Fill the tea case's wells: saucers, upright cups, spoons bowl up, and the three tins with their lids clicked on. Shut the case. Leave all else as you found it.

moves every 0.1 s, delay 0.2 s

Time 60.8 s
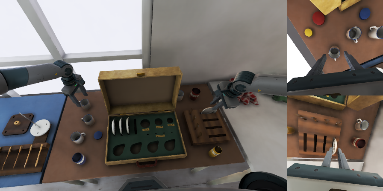C553 R601671356498598519491481598025e652562288 L402679375500600500477500403076e369573306 E495553

R499530505
R499523503
R499515502e493505510
R500509501
hold
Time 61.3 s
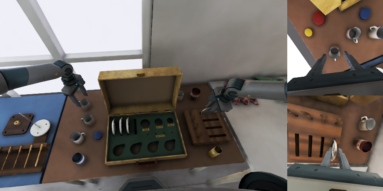C553 R600683358498598519491481598025e648567293 L402679374500600500477500403076e369573305 E495553

R500501500
hold
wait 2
R500499498500500500475
hold
hold
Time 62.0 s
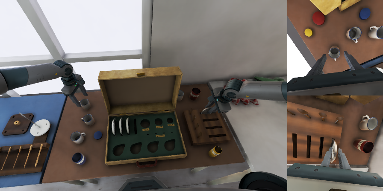C553 R600684359498598519491481598025e648567294 L402679375500600500477500403076e369573305 E495553

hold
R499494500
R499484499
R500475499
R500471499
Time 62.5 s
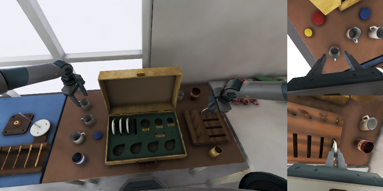C553 R600683358498598519491481598009e648567294 L402679374500600500477500403076e369573305 E495553

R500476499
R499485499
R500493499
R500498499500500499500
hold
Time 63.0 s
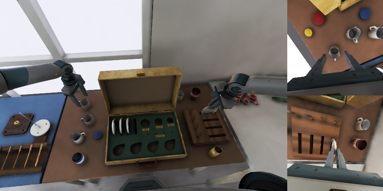C553 R601674358498598519491481598011e650563291 L402679375500600500477500403076e369573305 E495553

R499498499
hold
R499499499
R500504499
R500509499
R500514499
